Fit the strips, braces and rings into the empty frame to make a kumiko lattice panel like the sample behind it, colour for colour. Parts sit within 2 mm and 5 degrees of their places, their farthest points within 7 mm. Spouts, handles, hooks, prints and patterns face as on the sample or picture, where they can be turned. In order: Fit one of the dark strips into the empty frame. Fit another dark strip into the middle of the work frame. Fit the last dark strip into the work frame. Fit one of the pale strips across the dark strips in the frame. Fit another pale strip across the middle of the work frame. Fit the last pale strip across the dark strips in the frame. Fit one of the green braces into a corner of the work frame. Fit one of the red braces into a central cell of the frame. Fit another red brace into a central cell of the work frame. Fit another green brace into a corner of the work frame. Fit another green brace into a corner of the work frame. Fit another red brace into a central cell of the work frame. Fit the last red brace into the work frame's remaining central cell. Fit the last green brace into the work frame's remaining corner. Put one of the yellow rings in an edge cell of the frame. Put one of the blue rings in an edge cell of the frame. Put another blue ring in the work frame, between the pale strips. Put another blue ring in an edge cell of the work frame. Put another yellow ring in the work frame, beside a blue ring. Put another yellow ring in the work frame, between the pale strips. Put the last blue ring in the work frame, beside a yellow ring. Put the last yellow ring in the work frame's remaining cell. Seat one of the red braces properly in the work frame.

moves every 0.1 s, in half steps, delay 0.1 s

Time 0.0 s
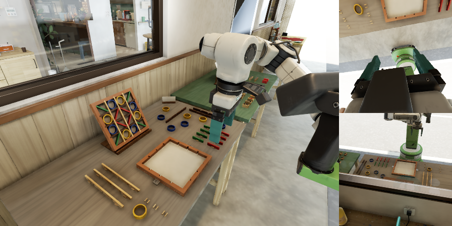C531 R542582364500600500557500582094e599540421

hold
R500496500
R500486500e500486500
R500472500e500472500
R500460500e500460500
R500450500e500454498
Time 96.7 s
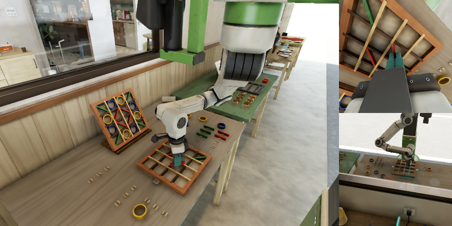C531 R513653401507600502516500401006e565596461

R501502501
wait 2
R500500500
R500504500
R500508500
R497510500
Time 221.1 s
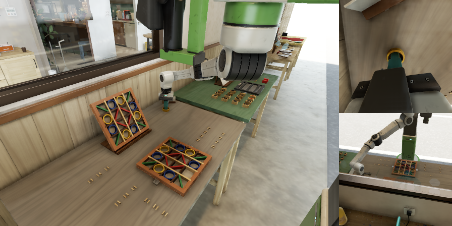C531 R498661536500600500599500489000e545571476

hold
hold
hold
hold
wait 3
R501472499
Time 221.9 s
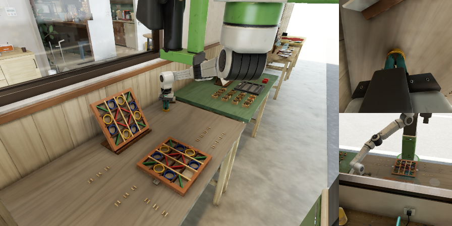C531 R498661536500600500599500490011e544571476

R501448496
R505446480
R507462455
R514470425
R519476405
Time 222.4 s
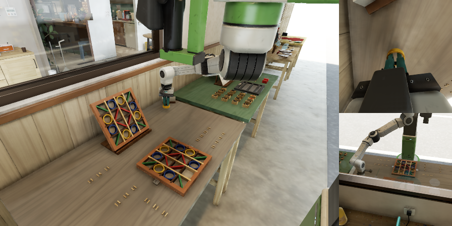C531 R499652532500600500599500490011e556565479

R520486395e586496491
R519494393
R519498393
R519498393
R519500393
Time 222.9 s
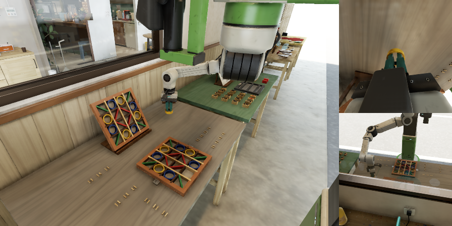C531 R504648505500600500599500490011e577563477

R519500393
R517500395e536508485
R519500396e531512485
R520500395e527510487
R520500395e520510488
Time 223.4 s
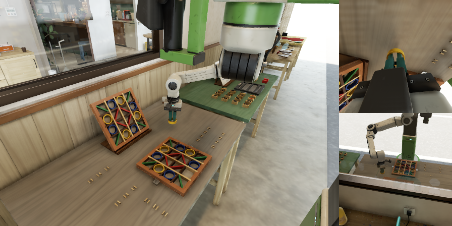C531 R509648477500600500599500490011e588564473

R517500395e514516488
R517500395
R519498393
R520498395
R519500396e495534487
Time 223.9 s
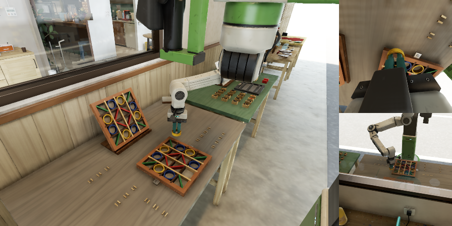C531 R515648446500600500599500490011e591569470

R519500396e490544485
R519500396e484546485
R520500395e476548485
R519500393e470556480
R519504396e464564474
